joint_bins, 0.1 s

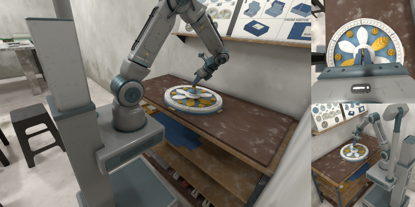R joints 8 27 -7 107 41 64 -131, 529 12 133, -2 56 -83, 100 3 0, 6. Torso joints 403. Base. Camera -199 -502 458, 55 68 -49, 78 -62 2

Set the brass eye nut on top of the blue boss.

128 129 128 128 128 127 127 0 128 128 128 128
